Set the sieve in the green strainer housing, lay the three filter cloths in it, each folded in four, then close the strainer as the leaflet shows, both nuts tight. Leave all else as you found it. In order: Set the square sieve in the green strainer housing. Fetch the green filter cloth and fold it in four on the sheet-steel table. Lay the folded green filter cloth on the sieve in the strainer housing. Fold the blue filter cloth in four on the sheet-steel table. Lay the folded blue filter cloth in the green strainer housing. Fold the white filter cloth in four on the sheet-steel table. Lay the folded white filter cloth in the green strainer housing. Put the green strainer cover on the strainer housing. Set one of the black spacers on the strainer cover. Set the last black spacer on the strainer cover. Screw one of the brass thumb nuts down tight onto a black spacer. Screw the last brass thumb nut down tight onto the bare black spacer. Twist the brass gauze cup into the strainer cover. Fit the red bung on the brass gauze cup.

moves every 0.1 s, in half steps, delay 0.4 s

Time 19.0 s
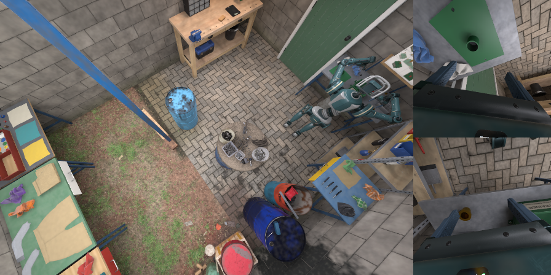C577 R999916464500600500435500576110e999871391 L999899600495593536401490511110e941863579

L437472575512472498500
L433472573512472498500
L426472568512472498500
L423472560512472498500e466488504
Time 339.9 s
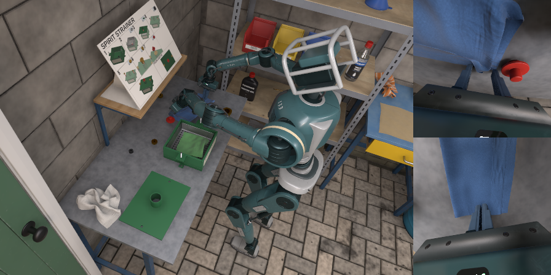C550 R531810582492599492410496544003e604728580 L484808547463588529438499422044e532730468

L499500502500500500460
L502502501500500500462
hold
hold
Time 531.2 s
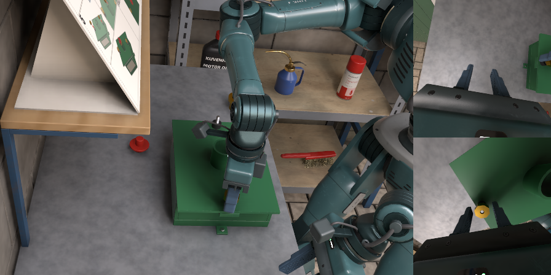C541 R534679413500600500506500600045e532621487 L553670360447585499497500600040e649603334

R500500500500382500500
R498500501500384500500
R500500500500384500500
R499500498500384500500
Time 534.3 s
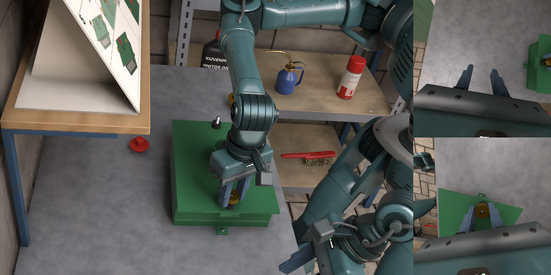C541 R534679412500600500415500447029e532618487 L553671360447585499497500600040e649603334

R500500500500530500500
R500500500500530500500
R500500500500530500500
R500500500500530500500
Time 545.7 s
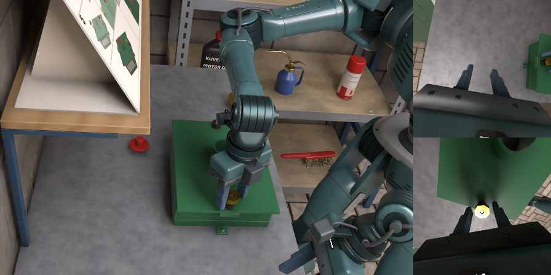C541 R534680413500600501574500567045e533627487 L553671360447585499497500600040e649603334

R500500500498382501500
R500500500501382502500
R499500498501382502500
R500500500500382500500
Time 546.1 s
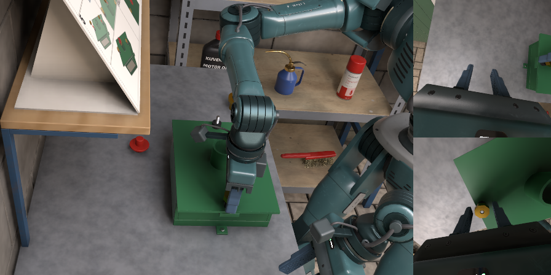C541 R534680413500600500495500600045e533625487 L553671360447585499497500600040e649603334

R500500500500384500500
R500500500500384500500
R500500500500382500500
R500500500500384500500
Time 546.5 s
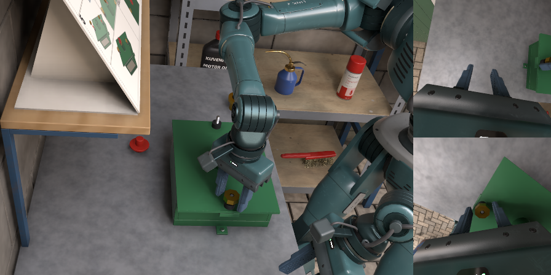C541 R534680412499600500418499558045e532623487 L553671360447585499497500600040e649603334

R500498500500410500500
R500498500500456500500
hold
R502502499
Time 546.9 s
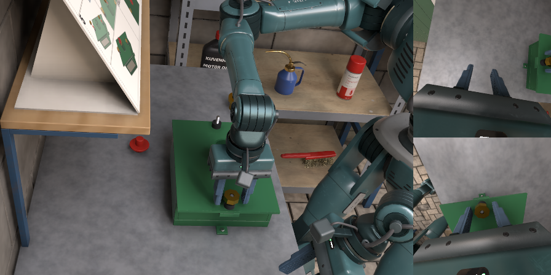C541 R534680413500600499404500473045e532621487 L553671360447585499497500600040e649603334

hold
R500500500
hold
hold
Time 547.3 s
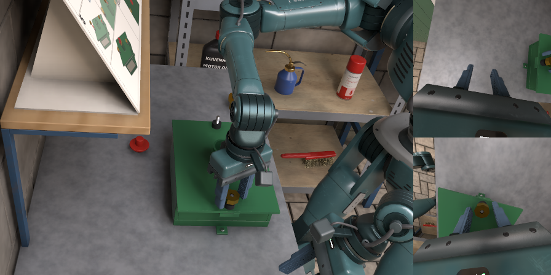C541 R534680413500600499416500445045e532620487 L553671360447585499497500600040e649603334

hold
R500500500500500500495
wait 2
R500500500500500500495
hold
R500500500500500500495
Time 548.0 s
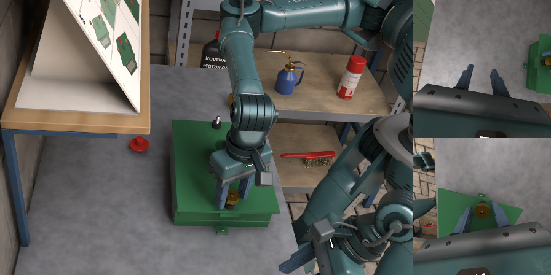C541 R534680412500600499416500445041e532621487 L553671360447585499497500600040e649603334

hold
R500500500500500500495
hold
R500500500500500500495
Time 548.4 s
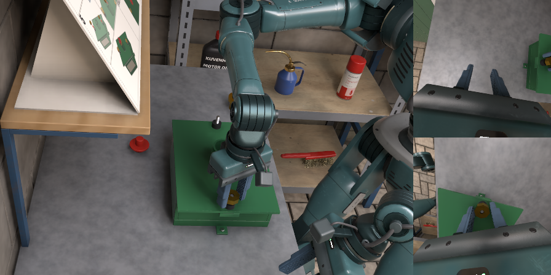C541 R534680412500600499416500445031e532621487 L553671360447585499497500600040e649603334

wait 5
R500500500500518500500
R500500500500550500500
R500500500500570500500
R500500500500576500500
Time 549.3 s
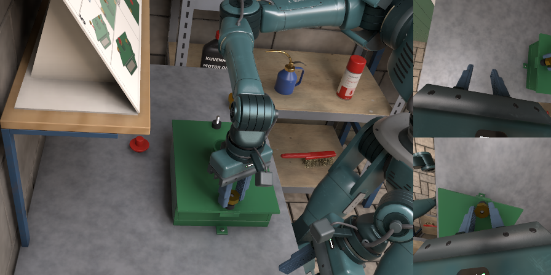C541 R534680412500600499416500445029e532621487 L553671360447585499497500600040e649603334

R500500500500578500500
R500500500500578500500
R500500500500578500500
R500500500500578500500
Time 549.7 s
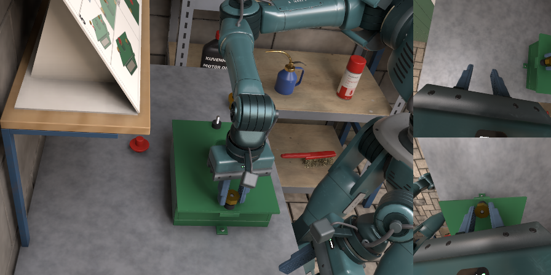C541 R534680412500600499402500482029e532621487 L553671360447585499497500600040e649603334

R500500500500578500500
R500500500500578500500
R500500500500578500500
R500500500499578498500
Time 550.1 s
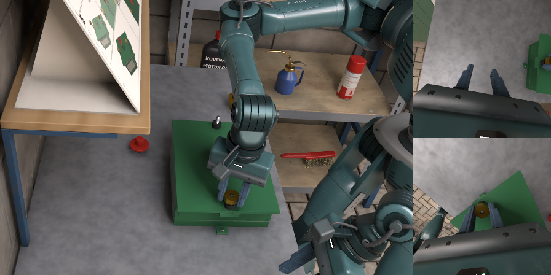C541 R534680412499600500409499541029e532622487 L553671360447585499497500600040e649603334

R500500500499578498500
R500500500500578500500
R500500500500578500500
R500500500500578500500
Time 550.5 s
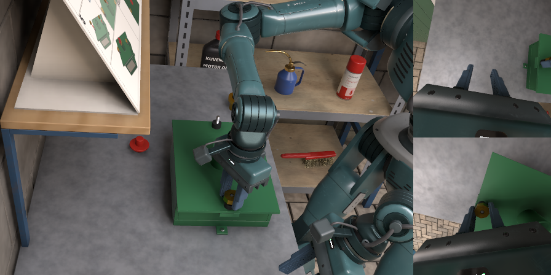C541 R534680413499600500447499585029e532624487 L553671360447585499497500600040e649603334

R500500500500578500500
R500500500500578500500
R500500500500578500500
R500500500500578500500
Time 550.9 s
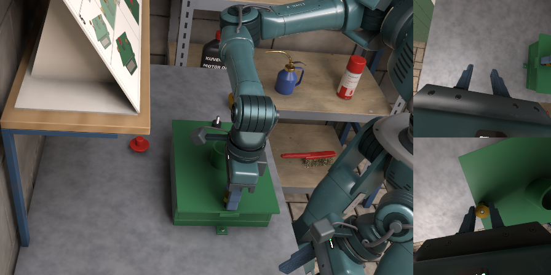C541 R534680413499600500497500600029e533625487 L553671360447585499497500600040e649603334

R500500500500578500500
R500500500500560500500
R500500500500528500500
hold
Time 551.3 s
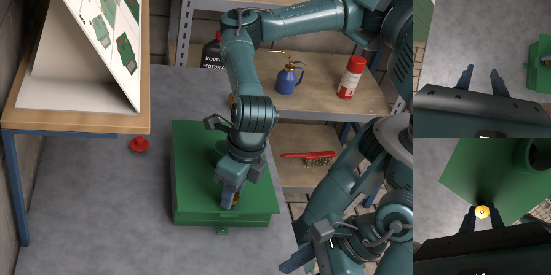C541 R534680413499600501560500580029e533627487 L553671360447585499497500600040e649603334

hold
R500500500500500500516
hold
hold
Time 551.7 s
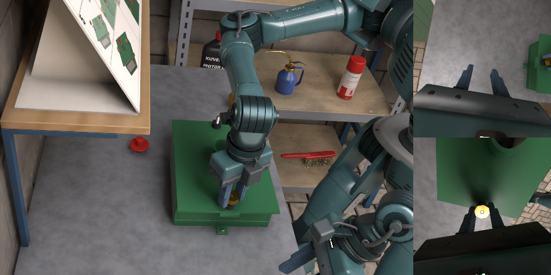C541 R534680413500600501584500555029e534629487 L553671360447585499497500600040e649603334

hold
hold
hold
R500500500500474500500
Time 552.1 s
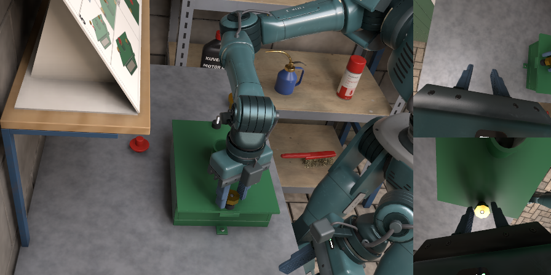C541 R534680413500600501584500555044e534629487 L553671360447585499497500600040e649603334

R500500500500426500500
R500500500500394500500
R500500500500384500500
R500500500500382500500
R500500500498382501500
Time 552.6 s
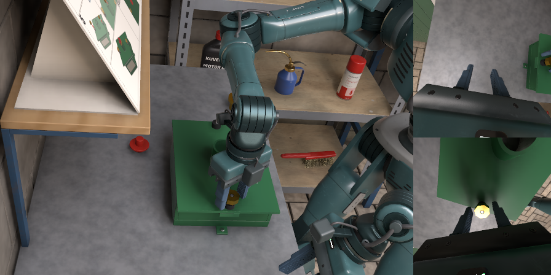C541 R534680413500600501574500567045e534628487 L553671360447585499497500600040e649603334

R500500500498384501500
R499498498501382502500
R499500498501382502500
R500500500500384500500
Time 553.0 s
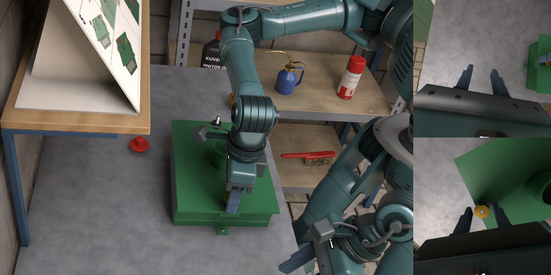C541 R534680413499600500495500600045e533626487 L553671360447585499497500600040e649603334

R500500500500384500500
R500500500500382500500
R500500500500382500500
R500500500500384500500
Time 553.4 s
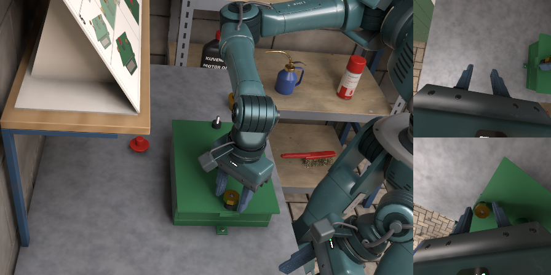C541 R534680412499600500419499558045e532624487 L553671360447585499497500600040e649603334

R501500502500410500500
R503500500500456500500
R500500500
hold
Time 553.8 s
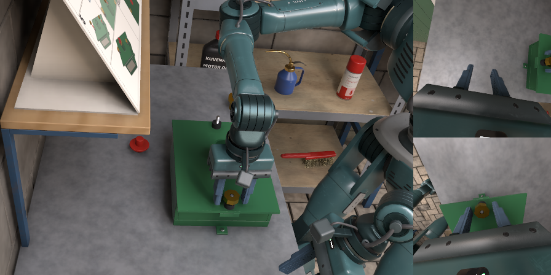C541 R534680412500600499404500473045e532622488 L553671360447585499497500600040e649603334

hold
hold
R500500500500500500495
hold
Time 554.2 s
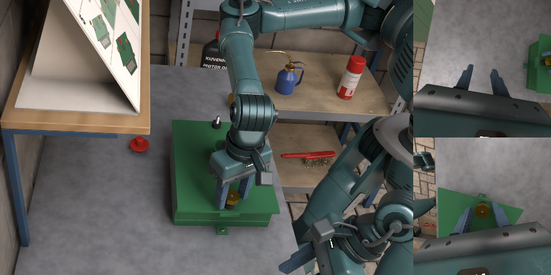C541 R534680413500600499417500445045e532621488 L553671360447585499497500600040e649603334

R500500500500500500495
hold
R500500500500500500495
hold
R500500500500500500495
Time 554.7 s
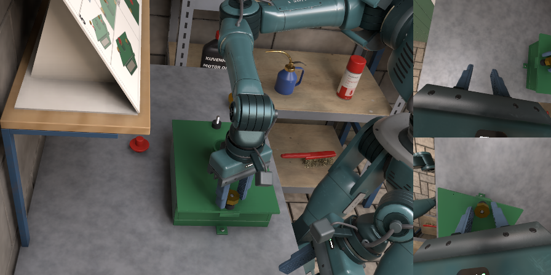C541 R534680413500600499416500445040e532621488 L553671360447585499497500600040e649603334

hold
R500500500500500500495
hold
hold
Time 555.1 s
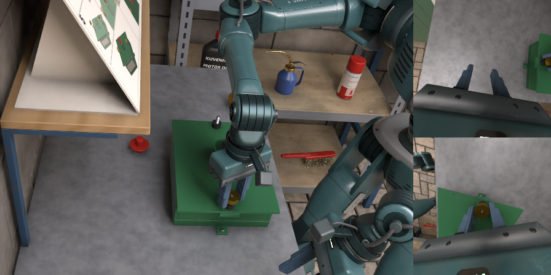C541 R534680413500600499416500445029e532621488 L553671360447585499497500600040e649603334

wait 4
R500500500500518500500
R500500500500550500500
R500500500500572500500
R500500500500578500500
R502500499500578500500
R502500499500578500500
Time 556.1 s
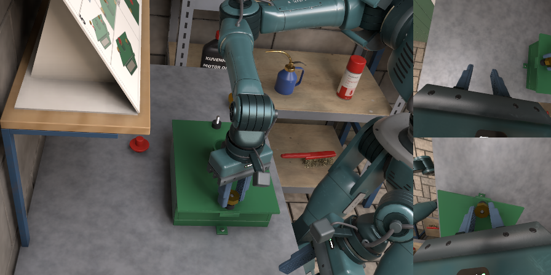C541 R534680413500600499411500455029e532621488 L553671360447585499497500600040e649603334

R502500499500578500500
R500500500500578500500
R500500500500578500500
R500500500500578500500
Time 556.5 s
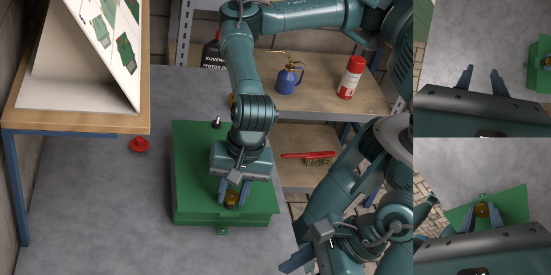C541 R534680413499600499401500512029e532623488 L553671360447585499497500600040e649603334

R500500500499578498500
R500500500499578498500
R500500500500578500500
R500500500500578500500
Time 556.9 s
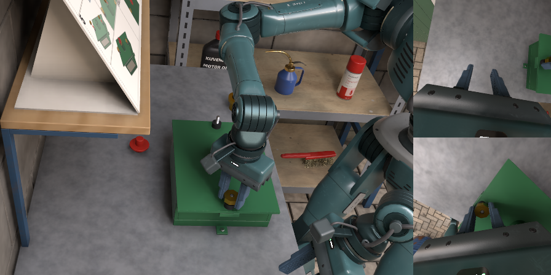C541 R534680413499600500425499566029e532624487 L553671360447585499497500600040e649603334

R500500500500578500500
R500500500500578500500
R500500500500578500500
R500500500499576498500
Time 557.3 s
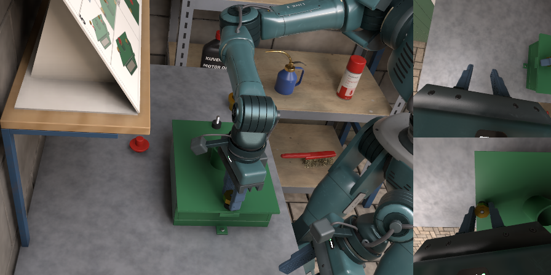C541 R534680413499600500475499597029e533626487 L553671360447585499497500600040e649603334

R500500500499578498500
R500500500500578500500
R500500500500578500500
R500500500500560500500
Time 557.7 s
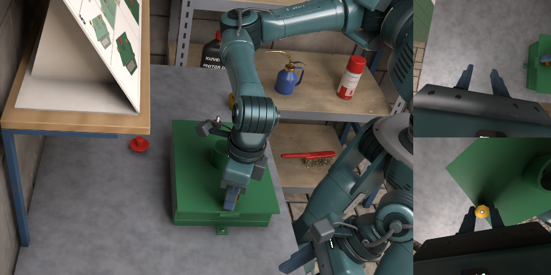C541 R534680413499600501534499594029e533627487 L553671360447585499497500600040e649603334

R500500500500528500500
hold
hold
R500500500500500500516
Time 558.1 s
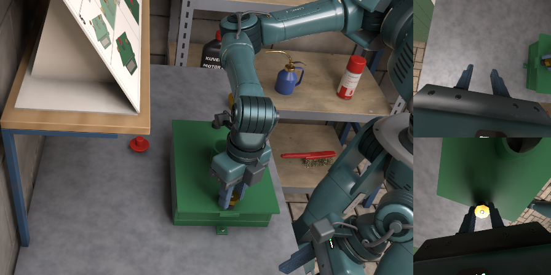C541 R534680413499600501580500560029e534629487 L553671360447585499497500600040e649603334

hold
hold
hold
hold
